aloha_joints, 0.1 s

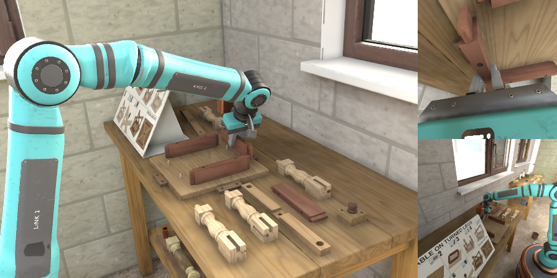R joints -21 10 100 32 67 -92, 677 359 66, -10 49 -87, -98 -19 0, 16. Base. Camera 333 -767 570, 21 90 -39, 97 -25 -7
[-0.374, 0.183, 1.753, 0.563, 1.164, -1.601, 0.15, 0.000, 0.000, 0.000]

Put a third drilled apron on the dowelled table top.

[-0.375, 0.177, 1.760, 0.563, 1.164, -1.600, 0.06, 0.000, 0.000, 0.000]
